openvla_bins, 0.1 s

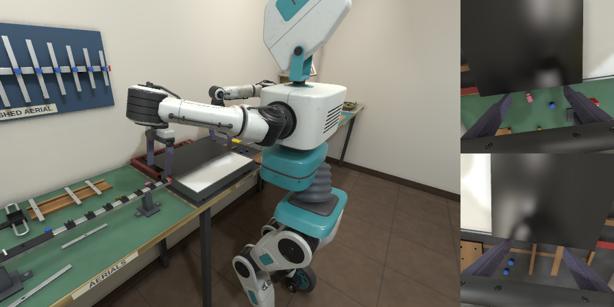R -49 -64 1141, 6 85 52, -77 -30 56, 110. L -290 54 870, -13 94 33, 77 30 -56, 110. Base. Camera 1306, 3 -91 -42

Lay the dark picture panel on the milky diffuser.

142 133 118 128 128 128 219 142 133 118 128 128 128 220 128 128 128
